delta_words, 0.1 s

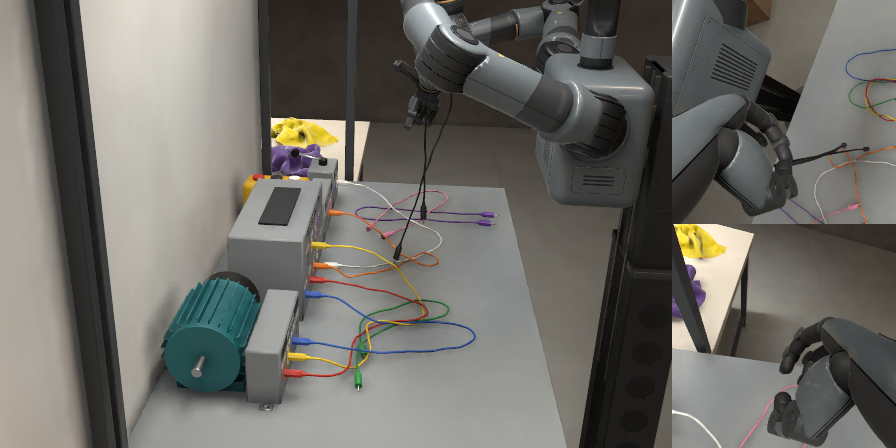R 203 645 2104, -36 93 -1, 39 17 90, 10, tips 17 28 107, 26 65 109, 6 44 75, -13 40 66. L 223 404 1665, -28 89 35, -75 -43 50, 0, tips 18 -37 109, 24 -49 109, 6 -45 62, -14 -44 55. Base. Camera 847, 0 40 92, 100 -1 0

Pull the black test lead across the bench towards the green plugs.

R right 0 open 1t500500500i500500500m500500499r500500500 Lt501488493i499511491m500500501r500500501 B500500500
